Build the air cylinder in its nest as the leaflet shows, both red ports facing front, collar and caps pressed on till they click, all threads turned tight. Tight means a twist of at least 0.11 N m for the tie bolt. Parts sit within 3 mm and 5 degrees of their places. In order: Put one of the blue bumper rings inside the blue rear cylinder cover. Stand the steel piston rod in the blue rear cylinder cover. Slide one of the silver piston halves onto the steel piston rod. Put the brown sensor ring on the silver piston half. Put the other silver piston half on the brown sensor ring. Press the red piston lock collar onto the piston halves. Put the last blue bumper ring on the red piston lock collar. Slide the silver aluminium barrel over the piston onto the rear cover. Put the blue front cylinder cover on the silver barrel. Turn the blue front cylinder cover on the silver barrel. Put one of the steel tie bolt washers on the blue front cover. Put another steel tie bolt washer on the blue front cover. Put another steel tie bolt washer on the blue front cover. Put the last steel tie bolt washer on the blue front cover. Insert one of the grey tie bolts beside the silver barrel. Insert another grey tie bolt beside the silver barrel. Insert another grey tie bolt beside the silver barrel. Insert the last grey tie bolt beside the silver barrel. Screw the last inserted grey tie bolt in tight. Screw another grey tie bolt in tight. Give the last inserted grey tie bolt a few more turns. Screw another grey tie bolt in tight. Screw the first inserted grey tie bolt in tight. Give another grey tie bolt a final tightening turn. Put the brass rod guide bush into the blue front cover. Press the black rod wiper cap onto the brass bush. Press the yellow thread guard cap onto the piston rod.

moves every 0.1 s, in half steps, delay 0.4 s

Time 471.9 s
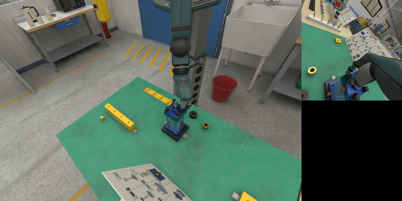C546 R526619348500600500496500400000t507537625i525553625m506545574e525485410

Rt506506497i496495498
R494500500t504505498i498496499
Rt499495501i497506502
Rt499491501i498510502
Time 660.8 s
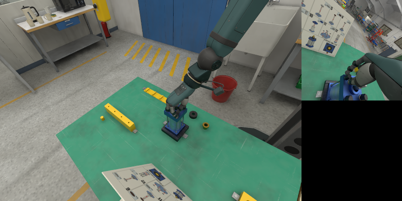C546 R517619339500600500404500472000t506538624i526553625m507544571e591493364

Rt513513495i496487494
Rt512514494
Rt512516494i498485494
hold
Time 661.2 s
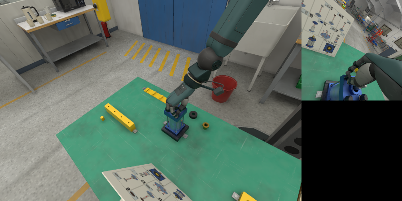C546 R517619339500600500404500472000t508537625i524554626m507544571e591493364

hold
Rt507511496i500490496
Rt507501499i499500499
Rt507494500i498507500
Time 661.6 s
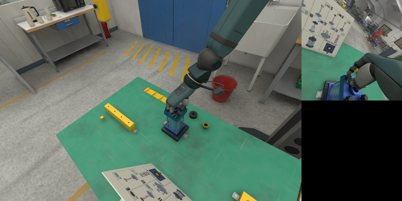C546 R517619339500600500404500472000t509535624i520556626m507544571e591493364

hold
Rt502497500
R500500502i500501500
Ri501500500
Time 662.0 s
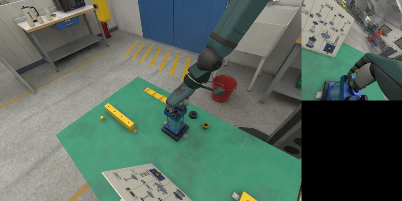C546 R517619338500600500404500472001t510534624i517557626m507544571e591493364

R500500500i500501500
Rm500500502
Rt500501501
hold
R502492500t500498501i500503500m499500502
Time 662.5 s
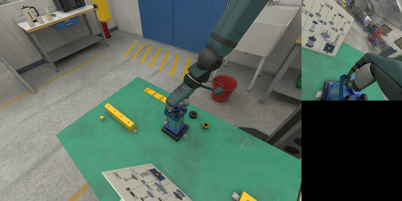C546 R517619339500600500404500472009t515529624i515563626m507544571e591493364

R502476500t500498500
R500456500
R498436500
R500432518500504500500
R500440544500508500500
R499468566500512500500
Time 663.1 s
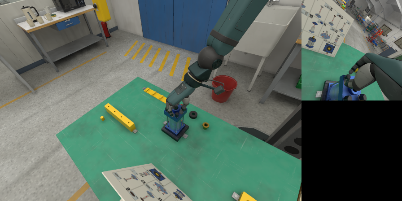C546 R517618339500600500404500472011t515529625i516565626m506544573e591491364

R499504576500514498500
R499528568500512498500
R499534546500508500500
R500526524
